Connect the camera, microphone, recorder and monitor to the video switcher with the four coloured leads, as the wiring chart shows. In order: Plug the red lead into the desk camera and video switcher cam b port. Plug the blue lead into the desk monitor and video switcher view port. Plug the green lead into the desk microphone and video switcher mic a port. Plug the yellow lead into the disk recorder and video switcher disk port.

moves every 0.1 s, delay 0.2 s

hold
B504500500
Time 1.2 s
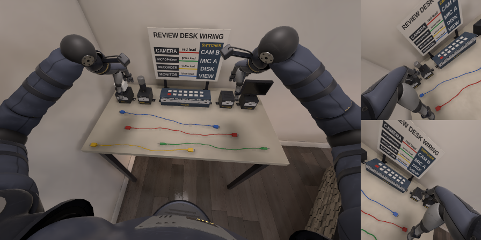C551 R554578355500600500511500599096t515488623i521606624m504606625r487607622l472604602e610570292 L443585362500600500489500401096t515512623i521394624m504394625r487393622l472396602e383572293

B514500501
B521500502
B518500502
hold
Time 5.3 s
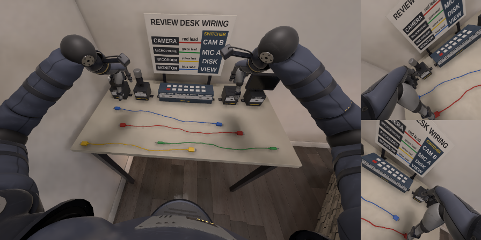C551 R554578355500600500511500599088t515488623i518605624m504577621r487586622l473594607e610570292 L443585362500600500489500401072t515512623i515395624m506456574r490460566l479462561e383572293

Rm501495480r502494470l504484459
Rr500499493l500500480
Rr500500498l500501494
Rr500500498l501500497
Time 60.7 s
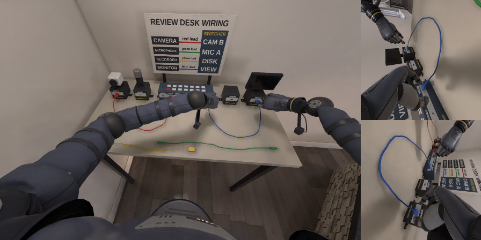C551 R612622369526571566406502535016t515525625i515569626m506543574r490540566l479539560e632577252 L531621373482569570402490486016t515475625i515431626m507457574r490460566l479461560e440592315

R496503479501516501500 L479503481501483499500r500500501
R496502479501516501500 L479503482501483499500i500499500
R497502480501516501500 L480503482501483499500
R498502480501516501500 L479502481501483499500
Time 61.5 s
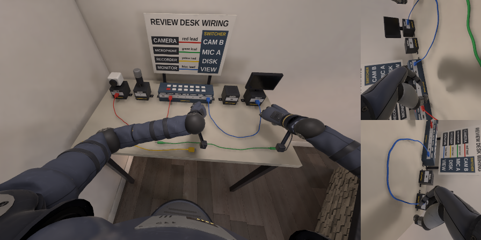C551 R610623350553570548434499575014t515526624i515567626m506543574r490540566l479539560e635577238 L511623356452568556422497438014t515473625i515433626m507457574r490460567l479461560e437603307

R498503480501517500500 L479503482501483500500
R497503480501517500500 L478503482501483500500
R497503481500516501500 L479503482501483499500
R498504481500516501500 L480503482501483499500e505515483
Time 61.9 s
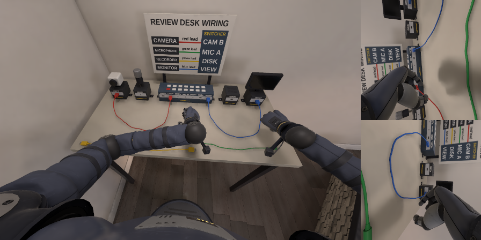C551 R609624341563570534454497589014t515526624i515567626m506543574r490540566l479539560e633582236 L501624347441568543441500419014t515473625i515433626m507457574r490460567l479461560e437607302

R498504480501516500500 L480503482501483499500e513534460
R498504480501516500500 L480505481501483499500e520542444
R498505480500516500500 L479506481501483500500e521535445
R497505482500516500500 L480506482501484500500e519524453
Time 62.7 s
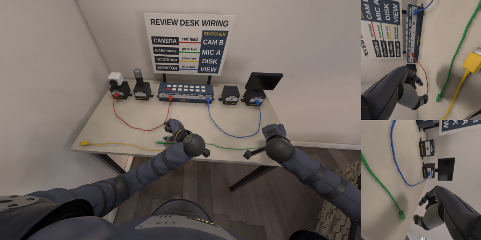C551 R608628323570571504500495600014t515526624i515567626m506543574r490540566l479539560e626596236 L483628330430571512488505401014t515473625i515433626m507457574r490460567l479461560e449628269

hold
L500500501500500500500
hold
R501501500t500502500i499498500 L500501500t500498500i500501500
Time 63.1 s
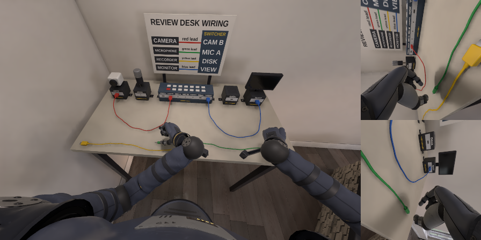C551 R607629321570571499506495600014t515526624i515567626m506543574r490540566l479539560e625597236 L481629328430571508494505400014t515473625i515433626m507457574r490460567l479461560e449629266

R503505500t500504499i500495499 L498505499t500494499i500506499m500500499r500500499l500499499e500501494
R505511500499500500500t500502500i500498500 L496511500t500499500i500501500m499500500l500499500e500503488
R506515499t501504499i501495499 L495515500499499500500i500501500e500504484
R506516500t500500501i500501500 L495516500m500500501l500500501e498503486
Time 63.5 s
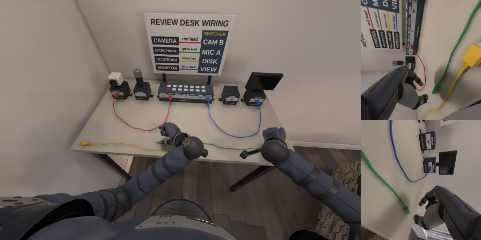C551 R608632321570571499506495600010t515529624i515564625m506543574r490540566l479539560e625597236 L480632328430571508494505400009t515470624i515436625m506457574r490460566l479461559e449630264

R505515500 L497516500
R503514500t500502501i500498501 L498514500t500496500i500504500
R501511500t500505500 L498511500t500494500i500505500
R500508500t500506500i500495500 L499508500t500494500i500505500
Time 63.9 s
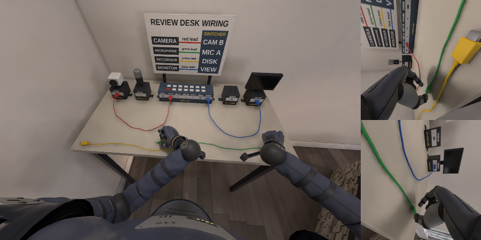C551 R611638321570571499506496600010t515529625i516565625m506543574r490540566l479539560e625597234 L478638328430571507495504400011t515472625i516435625m506457574r490460566l479461560e448631259

Rt500506500i500493500 Lt500495500i500505500
Rt502506500i501493500 L501502500t502495500i501505500
R500502500t502507499i501492499 Lt502494500i501507500
R500502500t502504499 L501501500t502498500
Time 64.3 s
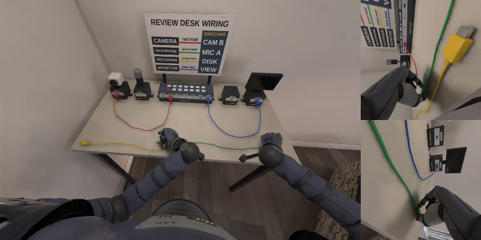C551 R611640321570571499506495600001t513535625i515559627m506543574r490540566l479539560e624598234 L478640328430571507495505400002t513465625i515440626m506457574r490460566l479461560e448631259

Rt502510497i502488496m500500498r500500499l500500499 Lt502493498i501508497m500500499l500500499
Rt503515494i503482493m500500497r500500497l500500497 Lt503487495i503513494m500500497r500500497l500500497
Rt503517493i503481492m500500497l501500497 Lt503482493i503517492
Rt503517494i504480493m500500497r500500497 Lt503484494i503517493m500500497r500500497l501500497
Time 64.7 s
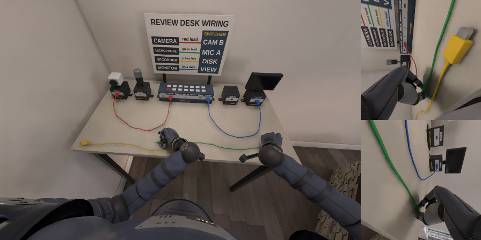C551 R611640321570571499506495600000t513536625i516558627m506543573r490540565l479539559e624598234 L479640328430571507495505400000t513464625i516442626m506457574r490460566l479461559e448631259

Rm500500497r500500497l501501498 Lm500500497r500500497l501499498
R498501499499500500500i503481493m500500497l500500498 L500500500m500500497r500500497l501499498
R493497500499499500500m500500497r500500497l500500498 L497493501500502500500m500500497r500500497l500500498
R488488503499497500500m500500497l500500498 L494484503500504500500
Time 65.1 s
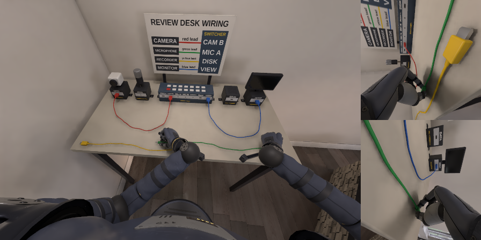C551 R611639321571571499507495600000t513537624i519557627m506544569r490540561l479540555e624598234 L479640328430571507495505400000t514463624i516442626m507456569r490460561l479460555e448631259

R482476505499495500500t504515495i503484494m500500497r500501497l500501498 L488476505500505500500t502489497i502513496m500500497r500499497l500500498
R474471506499493500500t503510497i502489496m500500497l500501498 L483472507500506500500t501493498i501509498m500500497l500499498
R466471510500491500500t503509498i501491497m500501498e493506521 L476472509500508500500m500500497
R460475513500491500500r500501499l500501499e487511527 L468475512499510501500m500499498r499499499l500499499
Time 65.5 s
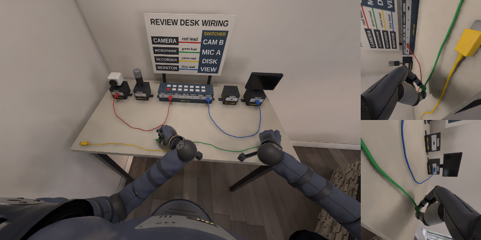C551 R604632323571571502501496600000t514536625i517556626m506544565r490540558l479540553e623599238 L475632330430571511489505401000t514464624i516443626m507456567r491459558l479460553e444630261

R455481515499491500500t502510497r499502500 L462482515499510501500t502491497r499498499
R452488516499490500500 L458488516500510500500t502489497i502511496m500499499e467497492
R452492516500490500500 L456491515500510500500t502487496i502512495e465496486
R452493515500491500500 L455493515500510500500t502486496i503514495m500500499l500500499e458491490
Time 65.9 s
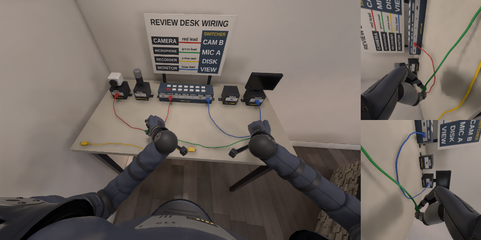C551 R586623329570571512486497599000t515535625i516557626m506545564r490542557l478541552e615606251 L460623336432571521475504403000t514464624i516443626m507455564r490458557l478459552e430629262

R452494515500491500500 L455493516500509500500t502484494i502514494
R451494516500490500500 L455494516500509501500t502482494i502516494
R452494516500490500500 L455494516500510501500t502483494
R452494516500490500500 L456494516500510500500r500500499
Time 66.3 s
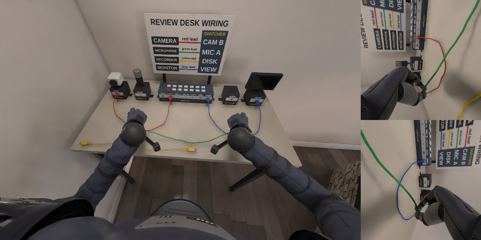C551 R562619337567570523470497595000t515535625i516557626m506545564r490543557l478542552e601612264 L438619344436570531459503409000t514463624i516443626m507455563r490457556l478459551e411623258

R452494516500489500500e472500526 L459494516500511500500i503517493
R454495517500488500500 L464496517500512500500
R457498519500486500500t500511497i502490497 L475498518500514500500
R461501520499483501500t500513496i502488496r500500499 L487500519500516500500
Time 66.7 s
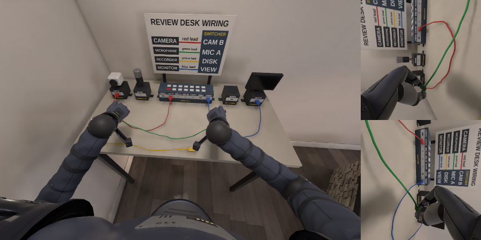C551 R543617344564570532457497590000t515535625i516557626m506545564r490543557l478542552e588612276 L422617351441570540446502416000t513463624i516443626m507455563r490457556l478459551e393612253

R469504519499482501500t501514495i503487495m500500499 L499503518500518500500
R476505518500482501500t501515495i502485494 L509505517500518500500
R480506518500482500500t502517494i502483493r500501499l500500499 L514505517500518500500
R481507519500482500500t502518494i502482493 L516506517500518500500
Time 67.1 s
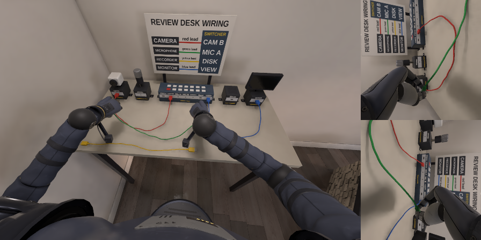C551 R527618353554570546436499577000t514536625i517557626m506545563r490542557l478542552e584610281 L418617360453570553427502432000t513463624i516443626m507455563r490457556l478459551e383603254

R481507519500483501500t503518494i503482493 L516507516499518500500
R482507518499482501500 L516507516499518500500
R482506518499482500500 L516506516500518500500
R482506519500482500500 L516506517500518500500
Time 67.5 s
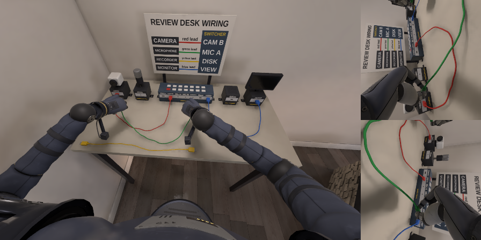C551 R517620362541571558418499558000t513536625i516556626m506545563r490543556l478542551e584607284 L426620368468571563411501454000t513463624i516443626m507455563r490457556l478459551e379596261

R481506519500482501500 L516507517499518500500
R481507520499482501500 L516507518499518500500
R480509522499482500500 L515509520500518500500
R481511525500483500500 L513510523500517500500
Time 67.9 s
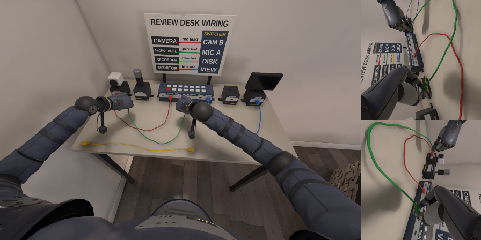C551 R506624371522571567405500530000t514536625i516556626m506545563r490543556l478542551e584602290 L434623377488571569402500483000t513463624i516443626m507455563r490457556l478459551e381593271

R482513527500486501500 L509512526500514500500
R485512529499490501500 L506512527500511500500t503486495i503514495
R491508526500494501500 L504509524500507501500t503488496i502512496
R497504520500497501500 L502504518500503501500t502492498i501508498
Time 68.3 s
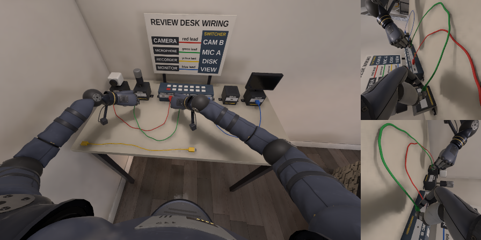C551 R498628382509571569401501511000t514536625i516556626m506545563r490543556l478542551e577594298 L438628386502571570400500502000t513463624i516443626m507455563r490457556l478459551e390596283

R501502510 L501501509500501500500r500500501
Rt502513496i502487496 Lm500500501l501500501
Rt502509497i502491497
Rl501500501
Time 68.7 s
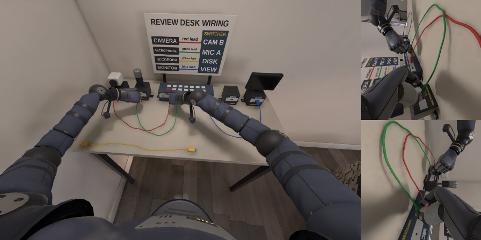C552 R496630389505572569400500507000t514536625i516557626m506545563r490543556l478542551e574592300 L439630393505571570400500507000t514464625i516443626m507455563r490457556l478459551e394597288

Rm500500501r500499501
R500500500i501491497
R500499501t502512496i501489496 L500499502t502489496i502510496
R500498502i501488496r500500499 L500498504498500500500i502511496m500500499
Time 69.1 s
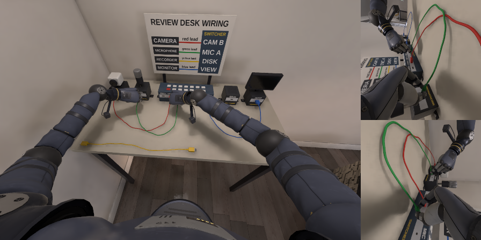C551 R497630389505572569400500507000t514536625i517557626m506545563r490543557l478542551e574592300 L439630393505571570400500507000t514464625i516443626m507455564r490457557l479459552e394597288

R500498504501501500500m500500499r500501499 L500498505r500500499l500500499
R500498505l500500499 L501499505t502489497
R500498504500501500500 L501500504
R500498504 L500500504
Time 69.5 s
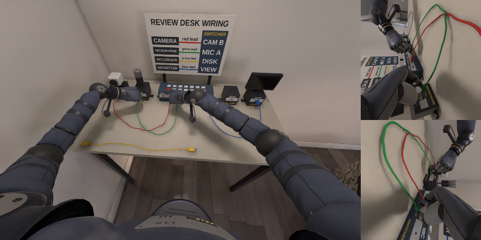C551 R497630390506571570400500508000t514536624i516557626m506545563r490543557l478541552e574591301 L439629395505573569400500507000t514464624i516443626m507455563r490457556l478459551e395596290

R500499504 L500499504
R501500504 L501499504
R501500504
R500499504 L500500501
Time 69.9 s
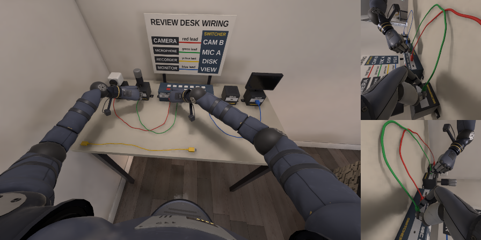C551 R497629392506571570400500509000t514536624i516557626m506545563r490543556l478541551e572591301 L439629396505572569400500507000t514464625i516443626m507455563r490457556l478459551e397596292

hold
R500500501
hold
hold
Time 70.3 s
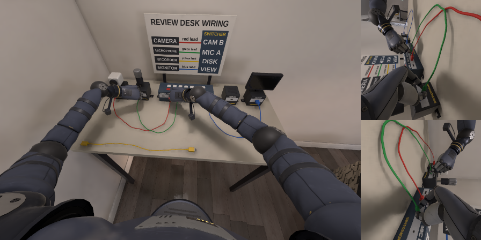C551 R497629393506571570400500509000t514536624i516557626m506545563r490543556l478541551e572590302 L439629397505572569400500507000t514464625i516443626m507455563r490457556l478459551e397596292

R501500502t501514496i502486495 L500500502t501487496i501512496r500499500
R501500504t501516495i503484494 L500500504t501485495i502514495
R501500505t501517494i503483493 L501500505t502484494i503516494
Rt501514495i502486495 Lt501487495i502513495
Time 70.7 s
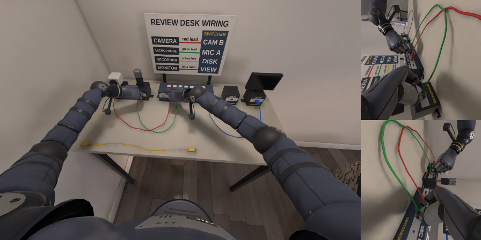C551 R497629394506571570400500509000t514536624i516557626m506545563r490543556l478541551e571590302 L439629397505572569400500507000t514464624i516443626m507455563r490457556l478459551e397596293

Rt500505499i500495499 Lt500496499i500505499
R500501502t500499500i500501500 Lt500501500i499499500
Rt500498500i500502500 Lt500502500i500498500
Rt500497500i500503500 Lt500503500i500497500
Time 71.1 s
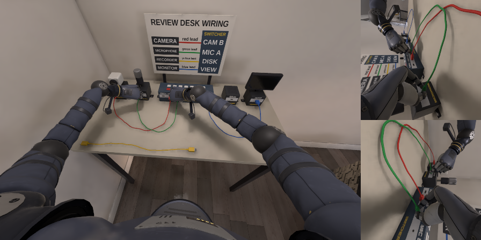C551 R497629395506571570400500509000t514536625i516557626m506545563r490543556l478541551e571590302 L440629398505573569400500507001t514464624i516442626m507455563r490457556l478459551e398596293

Rt500496500i499504500 Lt500504500i500496500
Rt500496499i499505499m500501503r500498503l500499504 Li499496500m500502503r500502504l500500503
Rt501498499i500503499m500499504r500499503l500499503 Lm500501507r500501504l500501503
Rt501500500m500499508r500498506l501498505 Li500499499m500501507r500501505l501502506
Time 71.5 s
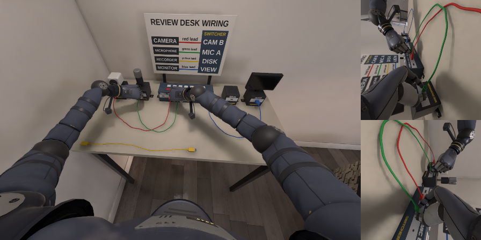C552 R497629395506571570400500509006t514532625i515561626m506545563r490543556l478541551e571589302 L440629398505572569400500507006t514468624i516439626m507455563r490457556l478459551e398596293

Rm500500505r500499504l500500503 L500500500t501500500m500500503r500501502l500501503
Rm500501504r500500504l500500503 Lm499500502r500500502l500500503
R500501498m500500502r500500502l500500503 L500501499m499500502r500500502l500500502
R500502497t500504500i500496500m500499504r500499503l501499503 L500502498t500495500i500503500m500500504r500501504l501501503
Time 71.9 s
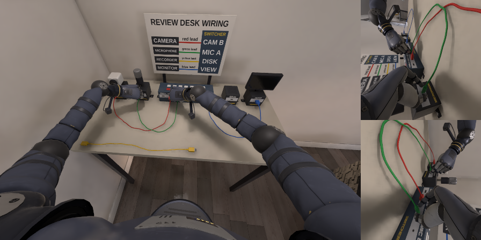C551 R497629395506571570400500509008t515531624i516563625m506544570r490541562l478540556e571589302 L440629398505572569400500507007t515469624i516437625m507457570r490459562l478460556e398596293

R500503496t500505500 L500502497
R500502496t500505500i500495500 L500502498t500495500i500504500
R500501498t500505500i500495500 Lt500495500i500504501r500500501
Rt501500500i500497500 Lt500500499i500502501
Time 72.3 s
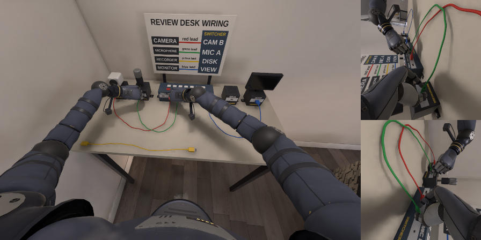C551 R497630393506571570400500509002t515534625i516560625m506543574r490540566l479539559e572591302 L440630398505572569400500507002t515466625i516440625m507457574r490460565l479461559e397596292

R500500502t502511496i502490496m500500499r500500499l500500499 L500500501t501489496i501509496m500500499r500500499l500500499
R501500503t503522491i504480491m500500497r500500497l500500497 L500500503t503478491i504520490m500500497r500500497l500500498
R502499505t503531486i505473486l501500497 L499499505t504470487i505527486l501500497
R503499506t503529487m500500497r500500497 L499499507t503472487i505526487m500500497r500500497
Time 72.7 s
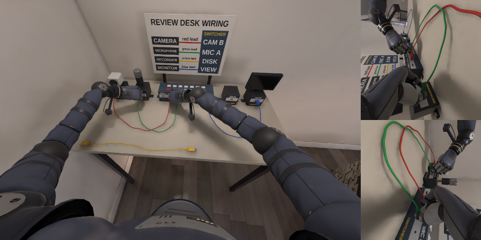C551 R497630394506571570400500509000t515536624i517557625m506543573r490540564l478539558e571590302 L439630398505573569400500507000t515463624i516442625m507457573r490460564l479461558e398596293

R503500508m500500497r500500497l501501498 L499500508m500500497r500500497l501499497
R503501510m500500497l501501498 L499500510t503473488m500500497
R504501511m500500497r500500497l500500498 L498501511m500500497r500500497l500500498
R504501512m500500497l500500498 L498501512t502474488m500500497l500500498
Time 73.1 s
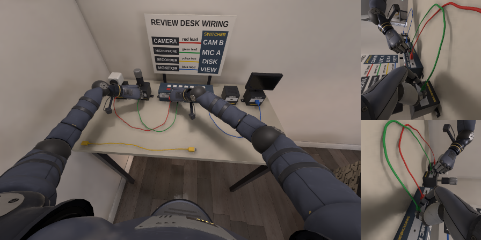C551 R497630396506572570400500509000t516537624i517557625m506544569r490540561l479540555e570589304 L439630400505573568400500508000t516462624i517442625m507457569r490460561l479460555e399596296

R504501511m500500497r500501497l500500498 L498501511m500500497r500499497l500500498
R504501509
Rm500500497l500501498 Lm500499497l500499499
Lr499499498l500499499
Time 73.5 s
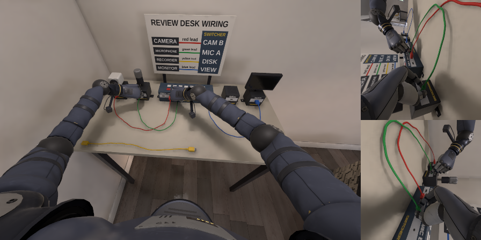C551 R497630397506572569400500508000t516537624i517558625m507544566r490540558l479540553e569589304 L439630402506573568400500508000t516461623i517441625m507457565r491459558l479460553e400595297

Rt502527488m500501498r499501499
R503501506t502526489i504474488l500501499 L499501506t502476489i504525488m500499499r499499499l500499499
R501501503 L500501503t502477490i504525489r500499499
R501501501t502525489i504475488r500502499 L501500501
R500500499 L501500499t502478490i504524489l500499500
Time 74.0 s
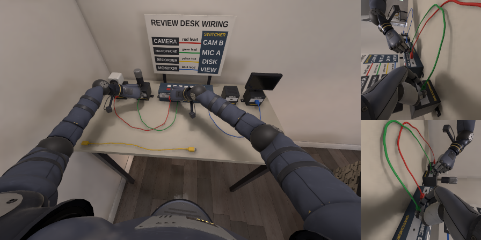C551 R497630397506572570400500508000t516537624i516557625m507544563r490542557l478541551e570589304 L439630401505573568400500508000t516462623i516441625m507455563r490458556l478459551e400596296

R500500498i505476489 L501500499r500499500
R499500498t504525490 L501500498
R499500498t504524490 Li504523489
L501500498
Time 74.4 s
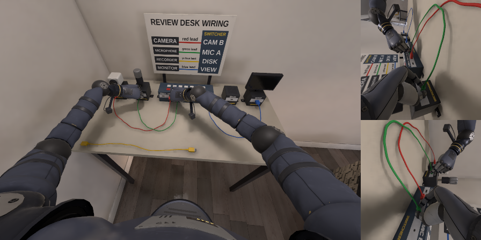C552 R497630395506571570400500509000t514537624i516558625m507545563r490543556l478542551e571590302 L439630399505572569400500507000t515462624i517442625m507455562r490457556l478458551e399596294

hold
hold
R500499500 L500499501
R501499503t503519493i503482493 L499499504t502482494i503517493
Rt501506498i501494498 Lt500494498i501506498
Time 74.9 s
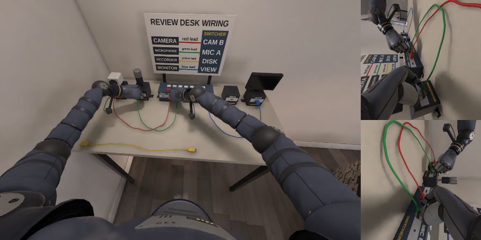C552 R497630395506571570400500509000t514537624i516557625m507545563r490543556l478542551e571590302 L439630399505572569400500507000t515463624i516442625m507455562r490457556l478458551e399596294

Rt500499500i500501500 Lt500501500i500499500
Rt500498500i500502500 Lt500502500i500498500
Rt499497500i499503500 Lt500504500i500498500
Rt499496500i499504500 Lt499504500i499497500
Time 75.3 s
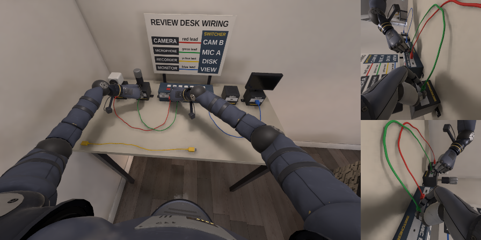C551 R497630396506571570400500509002t515535624i516559625m507545563r490543556l478542551e570589303 L439630400505573568400500507002t515464624i516440625m507455562r490457556l478458551e399596295

Rt500493500i499508500m500500502r500498503l500499504 Lt500508500i499494500m500501505r500502503l501502503
Ri500505500m500499507r500497504l500499503 L500499500i499494500m500501504r500501503l500501503
Rt501496500i500503500m500499505r500498507l501498505 Li500497500m499501507r500502506l500501504
Rl500500503 Lm499500504r500501504l500501502
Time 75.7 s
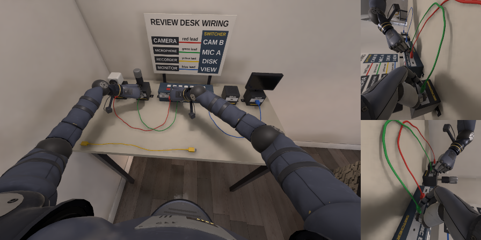C551 R497630396506571570400500509010t514529624i515565625m507544564r490542558l478541553e570589303 L439630400505573569400500507010t515470624i515435625m507456565r490458558l478459553e399596295

Rm500499504r500499503l500500503 Lm500499504l500500502
R499500499r500500502l500500502e501497502 L500500499m500500502r500500502l501502503
R499499498r500500502 L500499497m500500502r500500502
R499494493m500500502r500500502l501500501 L500494493m500500502r500500502l501501503
